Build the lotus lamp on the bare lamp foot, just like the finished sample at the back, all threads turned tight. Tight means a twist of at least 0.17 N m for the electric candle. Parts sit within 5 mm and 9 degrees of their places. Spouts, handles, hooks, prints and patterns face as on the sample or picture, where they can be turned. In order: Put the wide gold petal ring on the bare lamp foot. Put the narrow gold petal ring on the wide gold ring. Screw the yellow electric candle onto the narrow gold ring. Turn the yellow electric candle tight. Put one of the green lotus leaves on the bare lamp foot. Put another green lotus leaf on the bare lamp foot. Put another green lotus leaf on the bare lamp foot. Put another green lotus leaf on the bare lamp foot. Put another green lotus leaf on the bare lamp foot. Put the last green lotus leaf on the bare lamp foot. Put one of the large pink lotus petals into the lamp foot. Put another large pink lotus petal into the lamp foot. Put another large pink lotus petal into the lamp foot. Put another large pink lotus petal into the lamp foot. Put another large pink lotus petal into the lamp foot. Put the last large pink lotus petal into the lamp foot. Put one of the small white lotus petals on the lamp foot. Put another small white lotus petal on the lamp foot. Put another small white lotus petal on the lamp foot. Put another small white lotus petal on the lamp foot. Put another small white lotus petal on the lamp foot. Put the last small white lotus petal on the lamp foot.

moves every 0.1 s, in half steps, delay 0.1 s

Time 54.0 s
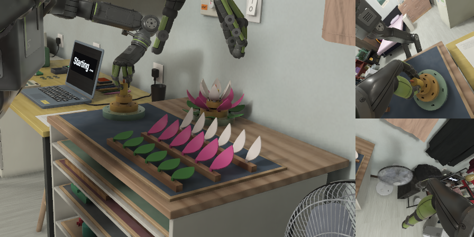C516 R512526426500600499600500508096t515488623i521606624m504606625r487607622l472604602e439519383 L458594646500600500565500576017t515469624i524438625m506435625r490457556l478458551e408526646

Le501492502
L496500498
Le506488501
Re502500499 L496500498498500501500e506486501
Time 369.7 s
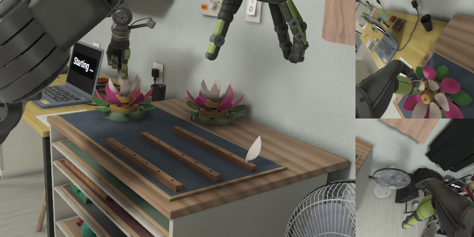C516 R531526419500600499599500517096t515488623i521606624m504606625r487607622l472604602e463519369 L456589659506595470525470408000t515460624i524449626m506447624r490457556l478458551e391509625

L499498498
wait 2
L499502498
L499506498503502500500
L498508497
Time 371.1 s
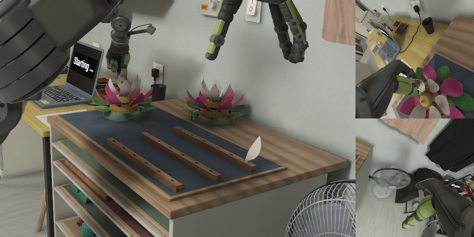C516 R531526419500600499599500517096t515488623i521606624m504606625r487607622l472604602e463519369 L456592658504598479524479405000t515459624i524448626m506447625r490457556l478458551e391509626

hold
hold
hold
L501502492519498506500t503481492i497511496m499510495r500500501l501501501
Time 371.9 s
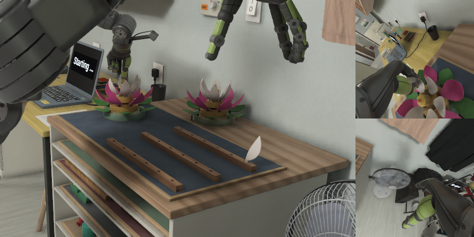C516 R531526418500600499599500517096t515488623i521606624m504606625r487607622l472604602e463519369 L456593657499600500526500403000t515458623i525449626m505447625r490458557l478459552e393511626

L500508500514496502500r500499499
L500510500508496501500m499520487
L500512500503496500500
L500514503
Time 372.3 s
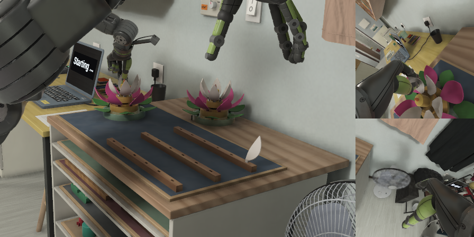C516 R531526418500600500599500517096t515488623i521606624m504606625r487607622l472604602e463519369 L457594657498600508528508404000t514457623i524449626m506447625r490457556l478458551e395514627

L498516504
L500516503
hold
hold
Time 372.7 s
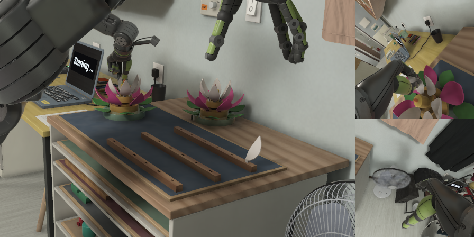C516 R531526418500600500599500517096t515488623i521606624m504606625r487607622l472604602e463519369 L457594657498600508529508405000t514457623i524448626m506446625r490457556l478458551e396515627

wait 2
Lt504481492i496511495m499512494
L498510501t501500500i500501500m500501500
L499506498t500502500i500498500m500498500
L499502498t500504500i500497499m501496499
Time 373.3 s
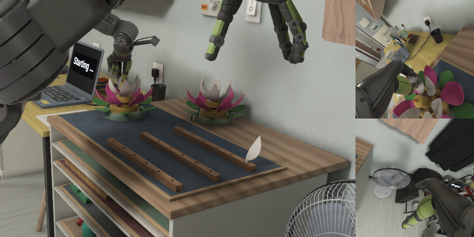C516 R531526418500600500599500517096t515488623i521606624m504606625r487607622l472604602e463519369 L457594657498600508529508405000t514458623i525446627m505445626r490457556l478458551e396515627

L499500498t500511500i500489499m500491499r500501502l500501501
L497498500500500500500t501514501i500486499m501490499r500503504l501502505
L497490502492502496500i500492500m501494500r500501505l500501503
L496484508482504493500t501504501i499499500m500499501r500501503l501502505
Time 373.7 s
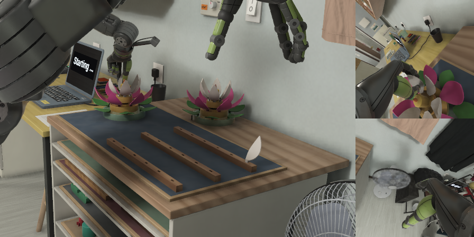C516 R531526419500600499599500517096t515488623i521606624m504606625r487607622l472604602e463519369 L457595657498600506529507405020t515470624i525434625m506435624r490459559l478460554e396514627

L496476511472508493500r500500502l501501504
L495470514466508491500t500499500r500500502
L498456511464506489500m500501500r500500502l500500502
L504444502466506491500r500500502l500500502
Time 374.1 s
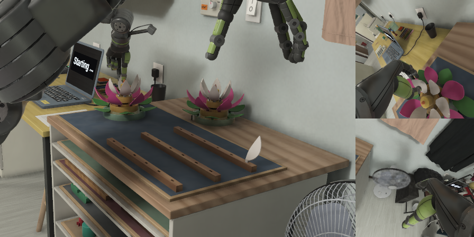C516 R531526419500600499599500517096t515488623i521606624m504606625r487607622l472604602e463519369 L456589659504599484524484404021t515471624i524435625m506435626r490459562l479461558e391509625

L513436488476508495500r500500502
L524436475488510497500r500500502
L534456459494512499500
L546478448497516500500r500501501
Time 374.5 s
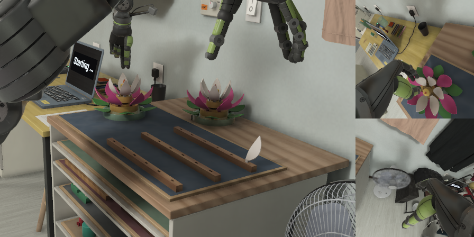C516 R531526419500600499599500517096t515488623i521606624m504606625r487607622l472604602e463519369 L461575654505595469516469406020t515471624i524435625m506436625r490459565l479461560e389507625

L556496438500518500500r500501501
L563508428500520500500
L572514419497524500500
L578512411497526500500
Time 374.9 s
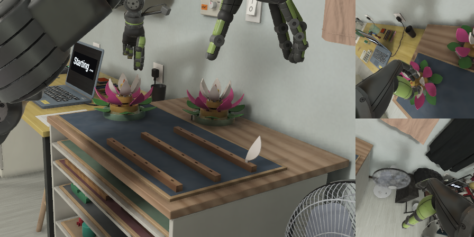C516 R531526419500600499599500517096t515488623i521606624m504606625r487607622l472604602e463519369 L473576641501595468503468405020t515471624i524435625m506436625r490460566l479461560e395512627

L582512409500528500500
L582512409500528500500e587570500
L583512408497526500500e590560493
L583512408497526500500
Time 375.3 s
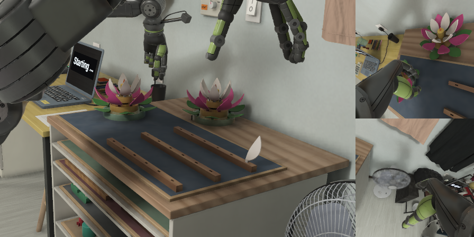C516 R531526419500600499599500517096t515488623i521606624m504606625r487607622l472604602e463519369 L491579620494594468483467407020t515471624i524435625m506436625r490460566l479461560e411528628

L579514408497526500500
L579512408497528500500
L582512409499528498500
L582512409499526498500
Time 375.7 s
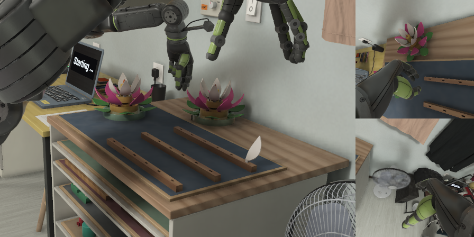C516 R531526418500600499599500517096t515488623i521606624m504606625r487607622l472604602e463519369 L509582600487594468465465413020t515471624i524435625m506436625r490460566l479461560e433539623

L579512408498526501500
L580512407498526501500
L580512407499526498500
L580512410499526498500e581500432
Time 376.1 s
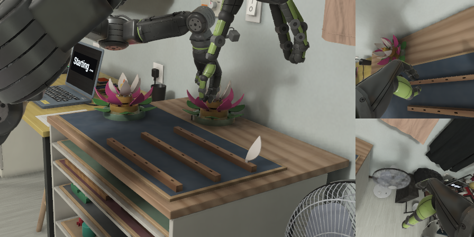C516 R531526418500600499599500517096t515488623i521606624m504606625r487607622l472604602e462519369 L527585579479593470448464422020t515471624i524435625m506436625r490460566l479461560e454545610

L580512410499526498500
L578512411497526500500
L573512418497524500500
L566510425499522498500
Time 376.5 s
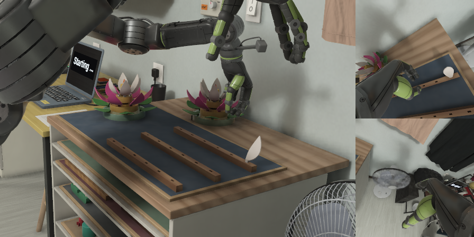C516 R531526418500600499599500517096t515488623i521606624m504606625r487607622l472604602e462519369 L545588559473593474434463435020t515471624i524435625m506436625r490460566l479461560e471545593

L555508436499520498500
L546506448499516498500
L537504462499510498500
L526506471499508498500
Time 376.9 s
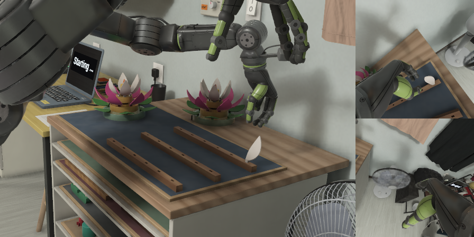C516 R531526418500600499599500517096t515488623i521606624m504606625r487607622l472604602e462519369 L557590545469593478425462445020t515471624i524435625m506436625r490460566l479461560e482542576

L517508482499506498500
L507510492
L500508497
L497508500
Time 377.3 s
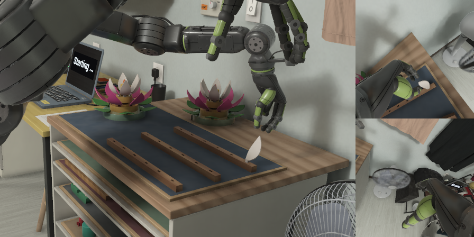C516 R531526418500600500599500517096t515488623i521606624m504606625r487607622l472604602e462519369 L561593541469593479423462448020t515471624i524435625m506436625r490460566l479461560e484541569

hold
hold
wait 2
L497498502
L495498506
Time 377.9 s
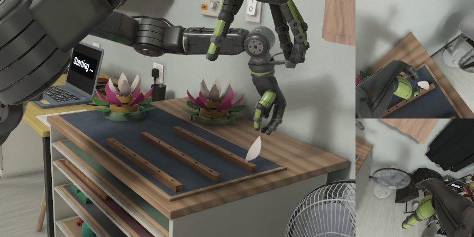C516 R531526418500600500599500517096t515488623i521606624m504606625r487607622l472604602e462519369 L561594541469593478423462448020t515471624i524435625m506436625r490460566l479461560e484541568

hold
hold
hold
L496506501
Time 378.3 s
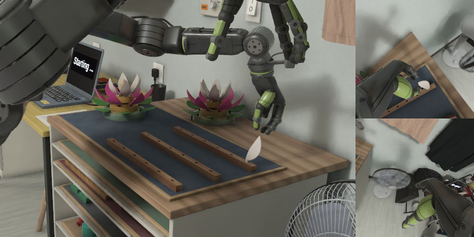C516 R531526418500600500599500517096t515488623i521606624m504606625r487607622l472604602e462519369 L560594541469593478423462448020t515471624i524435625m506436625r490460566l479461560e484541569

L494516502
L492530503499498498500
L491538504
L491538502
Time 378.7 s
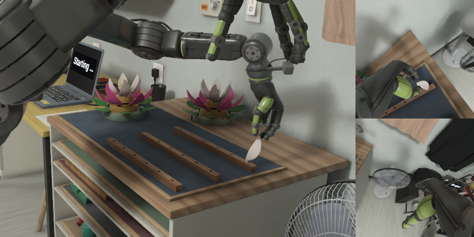C516 R531526418500600500599500517096t515488623i521606624m504606625r487607622l472604602e462519369 L560599542470593478424462447020t515471624i524435625m506436625r490460566l479461560e483544569

L494530499
L492526496e498506497
L490522497
L493514500
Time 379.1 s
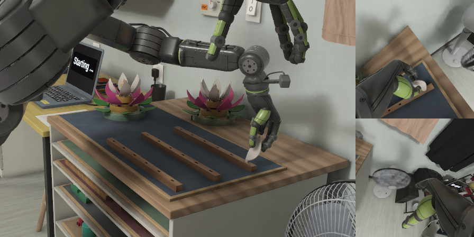C516 R531526418500600500599500517096t515488623i521606624m504606625r487607622l472604602e462519369 L558606541470593478424462447020t515471624i524435625m506436625r490460566l479461560e482547569

L494508499
hold
L496500501
hold
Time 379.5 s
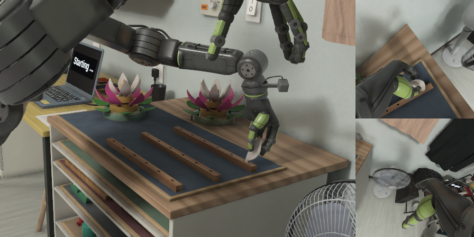C516 R531526418500600500599500517096t515488623i521606624m504606625r487607622l472604602e462519369 L558608541470593478424462447020t515471624i524435625m506436625r490460566l479461560e482548569

hold
Lt500496500i500505500m500505500
hold
Lt500496500i500505500m500505500
L498498501t500496500i500505500m500505500
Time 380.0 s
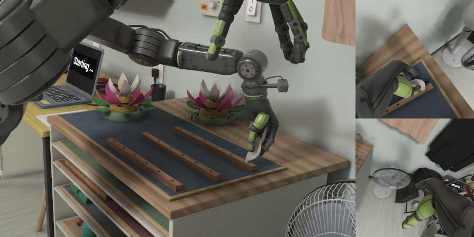C516 R531526418500600500599500517096t515488623i521606624m504606625r487607622l472604602e462519369 L558608541470593478424462447013t515468624i524440625m506440626r490460566l479461560e482548569

Li500505500m500505500
L498496501498500501500t500496500i500505500m500506500
Lt500496500i500506500m500506500
hold
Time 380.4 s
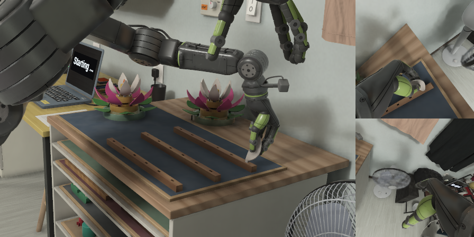C516 R531526418500600500599500517096t515488623i521606624m504606625r487607622l472604602e462519369 L558608541469592477424462448002t515463624i524445626m506447626r490460566l479461560e482548569

Lt500496500
Lt500497499i499502499m500502498
L497496502t501493497i499504498m500504497r500499498l500500498
L497490502t501489496i498505498m500506497r500500497l501500497
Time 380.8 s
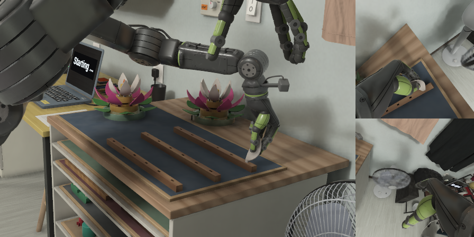C516 R531526418500600500599500517096t515488623i521606624m504606625r487607622l472604602e462519369 L558608541469592477424462448000t515462624i524448626m506449625r490460566l479461560e482548569

L497474502502500496500i499505498r500500497
L495462504505498494500r500500497l501499497
L489460508504496495500r500500497
L482464516502492496500r500500497l500500498
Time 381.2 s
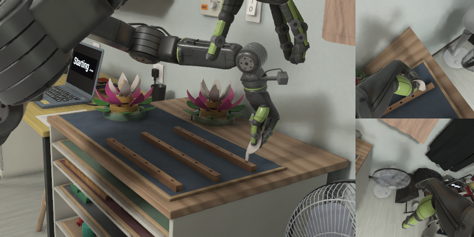C516 R531526418500600500599500517096t515488623i521606624m504606625r487607622l472604602e462519369 L558602541472594479423465446000t515461624i524449625m507449625r490460562l479460556e482547571

L472474526502486499500r500500497l500500498
L462482536500480500500
L450484547500474500500r500499497l500499498
L439482558500468500500
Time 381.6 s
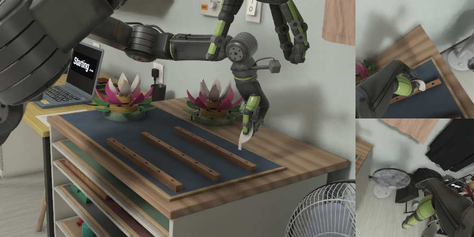C516 R531526418500600500599500517096t515488623i521606624m504606625r487607622l472604602e462519369 L551597547476594476430467436000t515461624i524449625m507449625r490460559l479460553e478547580

L429478568502462499500e454506569
L418474577503456500500r499499499l500499499e447502572
L412472583501452502500e440502570
L409472586501450502500e437488572
